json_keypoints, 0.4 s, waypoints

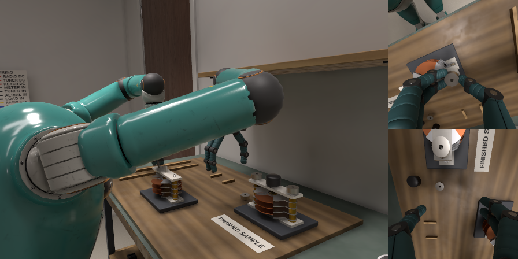R 502 -87 128, 0 1 -100, -100 -7 0, 103, tips 0 -61 146, 12 59 147, -12 59 147. L 353 84 126, 1 -2 -100, 43 90 -1, 18, tips 0 17 145, 12 -18 146, -12 -18 146. Base. Camera 40 -736 346, 47 87 -15, 87 -48 -4
{"right": {"points": [501.8, -87.6, 247.7, 563.3, -82.6, 127.8, 440.6, -91.3, 127.6], "thumb": [0.0, -61.1, 146.1], "index": [11.5, 58.7, 146.9], "middle": [-11.5, 59.2, 147.1]}, "left": {"points": [351.9, 86.4, 245.9, 361.1, 101.5, 125.7, 344.5, 67.2, 126.2], "thumb": [0.0, 17.1, 145.3], "index": [11.5, -18.3, 145.9], "middle": [-11.5, -17.9, 146.4]}, "base": [0.0, 0.0, 0.000]}

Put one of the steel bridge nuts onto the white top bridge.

{"right": {"points": [501.8, -87.8, 247.7, 550.6, -83.7, 127.8, 453.2, -90.6, 127.6], "thumb": [0.0, -50.8, 146.2], "index": [11.5, 41.1, 146.9], "middle": [-11.5, 41.9, 147.1]}, "left": {"points": [351.8, 86.4, 240.4, 357.7, 94.8, 120.3, 347.6, 73.9, 120.6], "thumb": [0.0, 9.8, 142.8], "index": [11.5, -13.7, 145.1], "middle": [-11.5, -11.0, 144.4]}}
